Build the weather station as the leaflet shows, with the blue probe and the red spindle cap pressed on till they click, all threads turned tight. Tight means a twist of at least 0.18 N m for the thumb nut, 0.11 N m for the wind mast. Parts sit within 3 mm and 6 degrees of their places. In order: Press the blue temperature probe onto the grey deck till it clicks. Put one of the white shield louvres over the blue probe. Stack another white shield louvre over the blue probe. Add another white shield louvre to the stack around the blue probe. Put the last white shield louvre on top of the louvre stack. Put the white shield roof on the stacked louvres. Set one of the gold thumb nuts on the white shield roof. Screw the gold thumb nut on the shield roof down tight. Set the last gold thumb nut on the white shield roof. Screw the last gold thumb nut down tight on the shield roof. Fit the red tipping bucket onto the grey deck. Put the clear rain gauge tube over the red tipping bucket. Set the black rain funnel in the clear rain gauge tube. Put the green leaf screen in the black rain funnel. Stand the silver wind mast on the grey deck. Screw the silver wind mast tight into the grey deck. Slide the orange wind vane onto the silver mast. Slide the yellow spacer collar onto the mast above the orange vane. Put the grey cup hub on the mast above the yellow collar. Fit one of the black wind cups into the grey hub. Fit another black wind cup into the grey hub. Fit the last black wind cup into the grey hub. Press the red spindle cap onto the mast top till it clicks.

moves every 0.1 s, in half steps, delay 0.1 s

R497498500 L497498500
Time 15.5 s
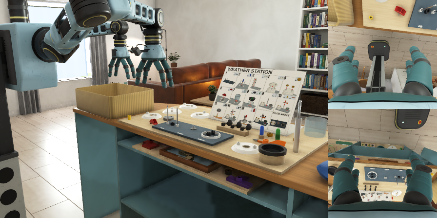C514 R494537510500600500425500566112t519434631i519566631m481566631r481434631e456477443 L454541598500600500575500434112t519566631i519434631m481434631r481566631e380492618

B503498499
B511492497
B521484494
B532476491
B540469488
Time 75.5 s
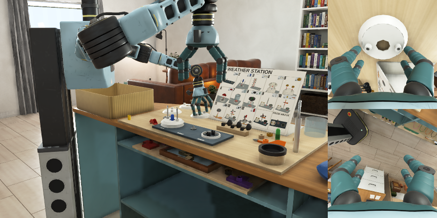C514 R529525449499600500590501456091t518447631i519553631m481554631r481446631e471501410 L557596634517597483571500570091t519554631i519447631m481447631r481553631e475518644

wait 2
Lt500491500i500510500
hold
Li500510500
hold
Lt500497500i500508499
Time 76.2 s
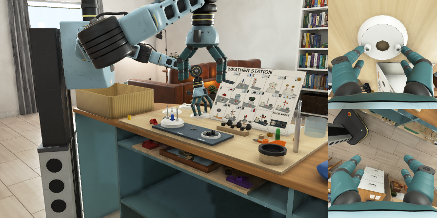C514 R529525449499600500590501456091t518447631i519553631m481554631r481446631e471501410 L556597634517597483571500570076t519546631i519454631m481447631r481553631e475518644

Lt500495501i500511499
Lt500494501i500512499
Lt500492501i500513499
Lt500490500i500514499
Lt500489500i500515500
L497498500500498500500
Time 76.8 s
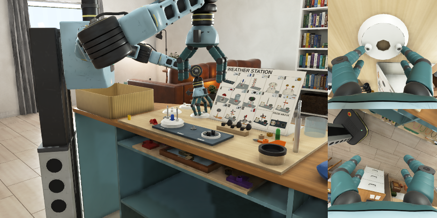C514 R529525449499600500590501456091t518447631i519553631m481554631r481446631e471501410 L556597634517597483571500570072t519545631i519458631m481447631r481553631e474518644

hold
hold
hold
L495468496500506500500
L491434491500514500500
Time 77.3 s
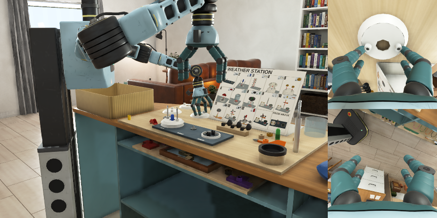C514 R529525449499600500590501456091t518447631i519553631m481554631r481446631e471501410 L556597634517597483571500571071t519545631i519457631m481447631r481553631e474518644

L480396480500534500500
L469372468500554500500
L460358458500568500500
L452354451500578500500
L441364439498584501500
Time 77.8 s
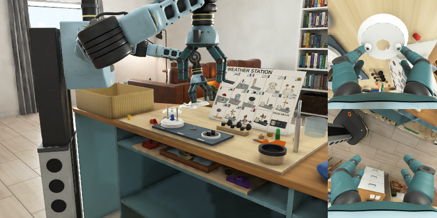C514 R529525449499600500590501456091t518447631i519553631m481554631r481446631e471501410 L552576629512597479588499548071t519545631i519457631m481447631r481553631e470511649

L429382425498588501500
L415414409500590503500
L403444395500588503500e487478509
L394472387500584503500
L389490383500580503500
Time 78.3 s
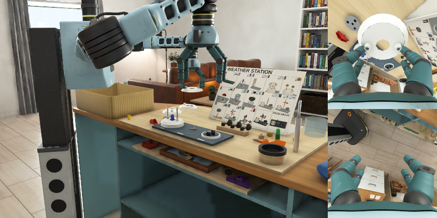C514 R529525449499600500590501456091t518447631i519553631m481554631r481446631e471501410 L538557612499597477600499493071t519544631i519457631m481447631r481553631e466504652

L388506381498578504500
L389520383498580504500
L396540390498580504500
L407556402498576501500
L430564427498558501500
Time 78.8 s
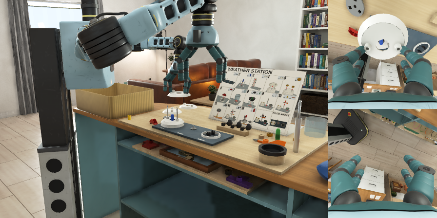C514 R529525448499600500590501456091t518447631i519553631m481554631r481446631e471501410 L517560590487597481582500443071t519545631i519457631m481447631r481553631e466505652

L453560452498538501500
L475542476
hold
L493508497
hold
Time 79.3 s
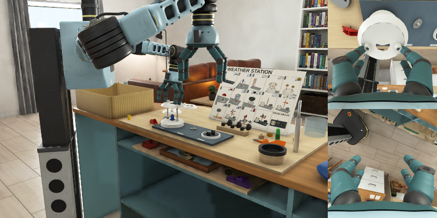C514 R529525448499600500590501456091t518447631i519553631m481554631r481446631e471501410 L510569582482597484568500427071t519545631i519457631m481447631r481553631e470509649

hold
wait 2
L496502501
L494506499500498497500
L494510499
L494512499
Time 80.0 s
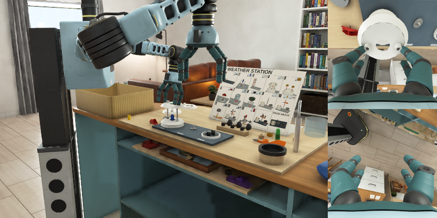C514 R529525448499600500590501456091t518447631i519553631m481554631r481446631e471501410 L510570582482597484568500427071t519545631i519457631m481447631r481553631e470509649

L496514501
L497516502
L498516501
L498516501
L498514501
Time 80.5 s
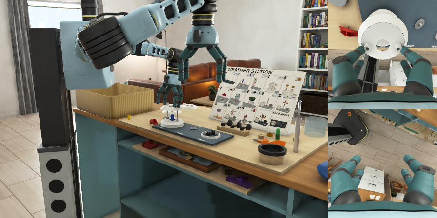C514 R529525448499600500590501456091t518447631i519553631m481554631r481446631e471501410 L509573582483597484569500427071t519545631i519457631m481447631r481553631e470510649

L498512501
hold
L497506500
L497506500
L497508500
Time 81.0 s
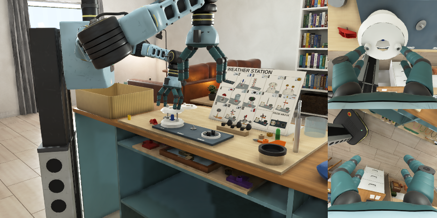C514 R529525448499600500590501456091t518447631i519553631m481554631r481446631e471501410 L509575582483597484569500427071t519545631i519457631m481447631r481553631e470511649

L497508502
hold
hold
hold
hold
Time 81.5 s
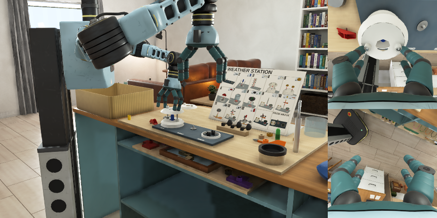C514 R529525448499600500590501456091t518447631i519553631m481554631r481446631e471501410 L509576582483597484569500427071t519545631i519457631m481447631r481553631e470511649

L497516500e507498495
L497532500
L498540501
L498540501
L498534501
L498528501
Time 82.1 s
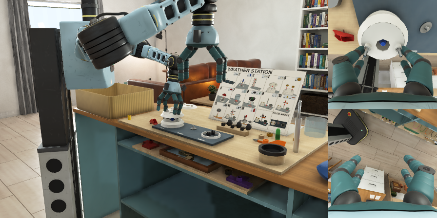C514 R529525448499600500590501456091t518447631i519553631m481554631r481446631e471501410 L509582581483597484569500427071t519544631i519457631m481447631r481553631e471512648

L498520501
hold
hold
hold
hold
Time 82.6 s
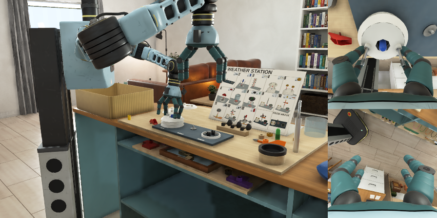C514 R529525448499600500590501456091t518447631i519553631m481554631r481446631e471501410 L509586581483597484569500427071t519544631i519457631m481447631r481553631e471514648

Lt500500499i500501500
Lt500500499
Lt500501500i500499500m500499500r500501500
Lt500502501i500498500m500496500r500504500
Lt500504501i500496500m500494500r500506500
Lt500509500i500488500m500496500r500504500
Lt500507500i500490500m500501500r500499500
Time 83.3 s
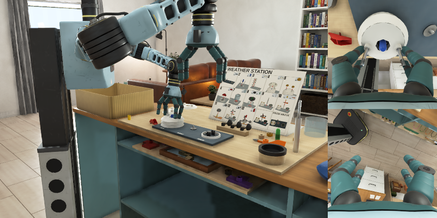C514 R529525448499600500590501456091t518447631i519553631m481554631r481446631e471501410 L509586582483597484569500427078t519548631i519454631m481443631r481557631e471514648

Lm500503500r500497500
Li500498500
hold
L497492500
L497466500
L499434506500498500500
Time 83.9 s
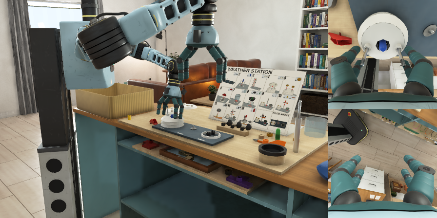C514 R529525448499600500590501456091t518447631i519553631m481554631r481446631e471501410 L509586581483597484569500427094t519555631i519445631m481445631r481555631e471514648

L507412527498482501500
L514404557497460502500
L525420593495430503500
L534440623493404505500
L539462644493388505500
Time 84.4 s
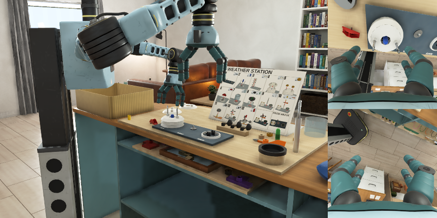C514 R529525448499600500590501456091t518447631i519553631m481554631r481446631e471501410 L511571588486597480580499440094t519555631i519445631m481445631r481555631e465508652

L544474653492382503500
L543484656493382500500
L546490657493384500500
L544494658493384497500
L545496655493382497500
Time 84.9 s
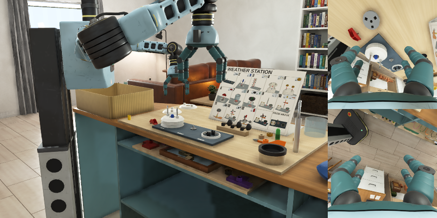C514 R529525449499600500590501456091t518447631i519553631m481554631r481446631e471501410 L519566613502596471600500505094t519555631i519445631m481445631r481555631e446506659

L545498655494380495500
L545500655495380493500
L545502655497380492500
L545504655497380492500
L546514649499380491500
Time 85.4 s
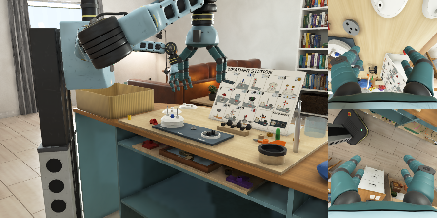C514 R529525449500600500590500456091t518447631i519553631m481554631r481446631e471501410 L530565647528594479559500580094t519555631i519445631m481445631r481555631e438505660

L546526647500380490500
L544544641503382490500e544510496
L543558636503384490500e559514490
L543570625506390491500e574520484
L536576609506400491500e581524479
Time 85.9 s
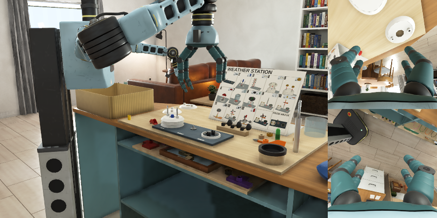C514 R529525449500600500590500456091t518447631i519553631m481554631r481446631e471501410 L539571677539592506483501599094t519555631i519445631m481445631r481555631e443506660

L527572579507422493500
L518560549507448495500
L509538523505472497500
hold
hold
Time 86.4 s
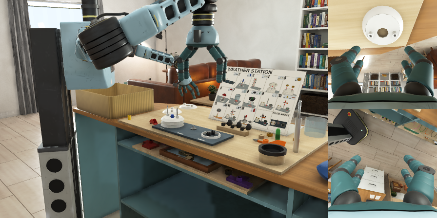C514 R529525449499600500590500456091t518447631i519553631m481554631r481446631e471501410 L544584693534590526438500578094t519555631i519445631m481445631r481555631e455511656

L499502498
hold
hold
hold
hold
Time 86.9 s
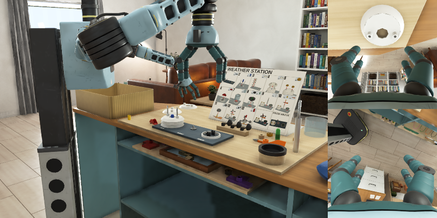C514 R529525449499600500590501456091t518447631i519553631m481554631r481446631e471501410 L544585693534590528436500577094t519555631i519445631m481445631r481555631e456511656

hold
L498498497
hold
hold
L499498498
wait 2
L498522497t500498501i500504501m500504501r500496501
L498544494t500491501i500514502m500514502r500486502
L498560494t500497500i500506501m500506501r500494501
L498558497t500490500i500515500m500516500r500484500
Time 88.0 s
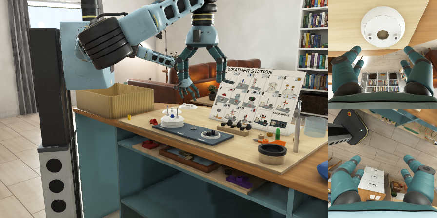C514 R529525449500600500590500456091t518447631i519553631m481554631r481446631e471501410 L544588693534590528436500577087t519552632i519449632m481449632r481551632e457512655

L498542497t500504499i500493498m500494498r500506498
hold
Lt500507499i500489498
Lt500503499i500495499
Lt500501500
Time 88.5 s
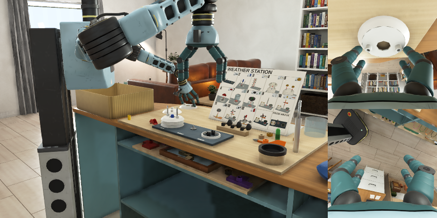C514 R529525449499600500590500456091t518447631i519553631m481554631r481446631e471501410 L544596692534590528436500577089t518553631i519448631m481449631r481551631e459515654

L497498500
Lt500490500i500508500m500499500r500501500
Li500511500
Li500511500
hold
Lt500498500i500508500
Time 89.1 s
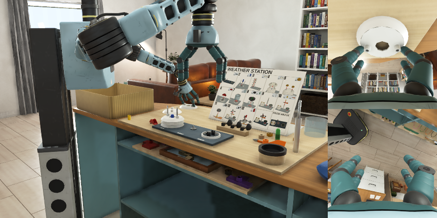C514 R529525449499600500590500456091t518447631i519553631m481554631r481446631e471501410 L544596692534590528436500577076t518546631i519454631m481447631r481553631e459515654

Lt500496500i500511500
Lt500494501i500514500
Lt500493501i500516500
Lt500491501i500517499
Lt500489500i500517499
hold
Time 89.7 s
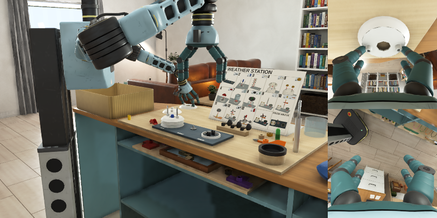C514 R529525449499600500590500456091t518447631i519553631m481554631r481446631e471501410 L544596692534590528436500577072t518547631i519458631m481447631r481553631e459515654

hold
L503474483500512500500
L508452463500526500500
L518444423500556500500
L524450386500586500500
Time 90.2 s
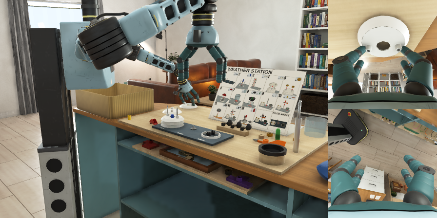C514 R529525449499600500590501456091t518447631i519553631m481554631r481446631e471501410 L545593690535590526440500580072t518546631i519458631m481447631r481553631e458514655

L523456358500608500500
L516460344500620500500
L499456341500622500500
L482454341497622500500
L466450342497622500500
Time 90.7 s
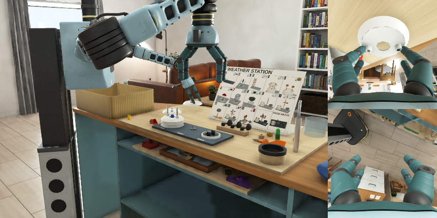C514 R529525449499600500590501456091t518447631i519553631m481554631r481446631e471501410 L549585665543590500502499600071t518546631i519458631m481447631r481553631e452511657

L456450342497622500500
L451450343497622500500
L451448343497622500500e521492495
L451448343498622501500e541494488
L451448343498622501500e550492484
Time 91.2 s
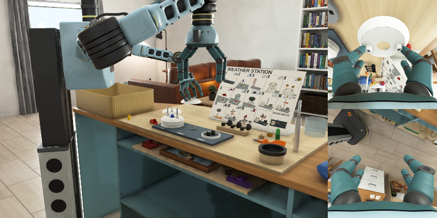C514 R529525449499600500590500456091t518447631i519553631m481554631r481446631e471501410 L542575634530590469573499568071t518546631i519458631m481447631r481553631e450510658

L445452345498622501500
L438456348497624502500
L420464353497626502500
L405472361498626501500
L393486375498622501500
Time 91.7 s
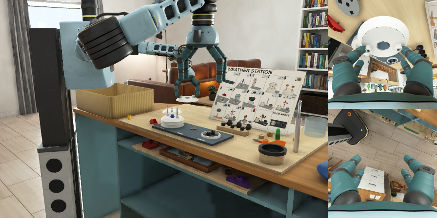C514 R529525449499600500590501456091t518447631i519553631m481554631r481446631e471501410 L531567604497590457600499493071t518546631i519458631m481447631r481553631e461509654

L389498390498612501500
L408516420498588501500
L436528448498560501500
L463526472
hold
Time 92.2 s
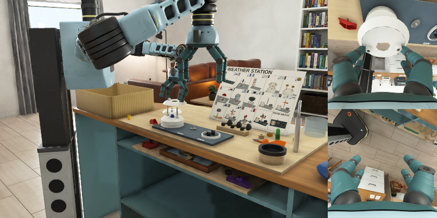C514 R529525448499600500590501456091t518447631i519553631m481554631r481446631e471501410 L512567584471590468573499431071t518546631i519458631m481447631r481553631e469511649

hold
hold
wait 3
L498500501
L498500504
hold
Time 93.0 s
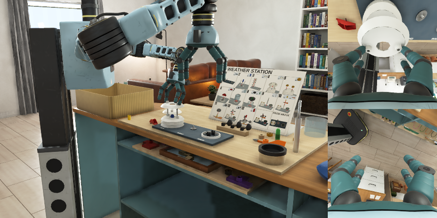C514 R529525448499600500590501456091t518447631i519553631m481554631r481446631e471501410 L511569582469590470568499427071t518546631i519458631m481447631r481553631e470512649

L498500504
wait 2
L497500502500504500500
L497502502498512501500
L496506505498514501500e513498491
L498510504
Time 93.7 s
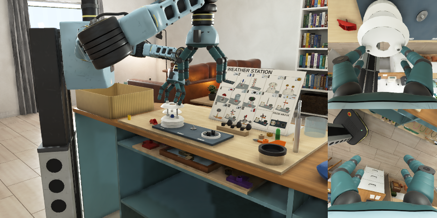C514 R529525448499600500590501456091t518447631i519553631m481554631r481446631e471501410 L510569583468590470567499426071t518546631i519458631m481447631r481553631e470512649

L498512504500506500500
L497514502
L496514501
L497516500
L497514500
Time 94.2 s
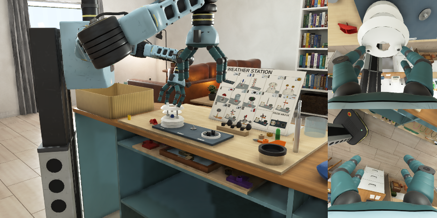C514 R529525448499600500590501456091t518447631i519553631m481554631r481446631e471501410 L510572583466590472563499422071t518546631i519458631m481447631r481553631e471512648

L498512501
L498510501
L498508501
L498508501
L498508501
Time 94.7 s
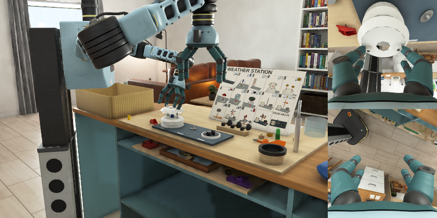C514 R529525448499600500590501456091t518447631i519553631m481554631r481446631e471501410 L510574583466590472563499422071t518546631i519458631m481447631r481553631e471513648

L498508501
hold
hold
hold
hold
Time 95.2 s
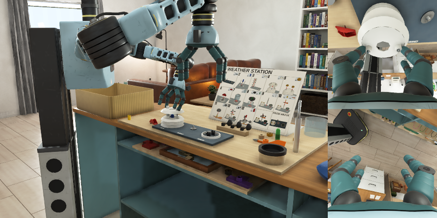C514 R529525448499600500590501456091t518447631i519553631m481554631r481446631e471501410 L510576583466590472563499422071t518546631i519458631m481447631r481553631e471514647

L497514502
L497528502
L497534502
L498532501
L498520501
hold
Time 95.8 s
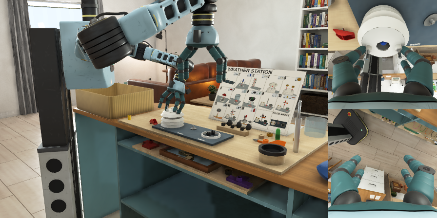C514 R529525448499600500590501456091t518447631i519553631m481554631r481446631e471501410 L510580583466590472563499422071t518546631i519458631m481447631r481553631e471515647

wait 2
Lt500499500i500501500
Li500501500
Lt500501500i500499500m500499500r500501500
Lt500503500i500498500m500496500r500504500
Lt500505500i500496500m500494500r500506500
Lt500509500i500487500m500496500r500504500
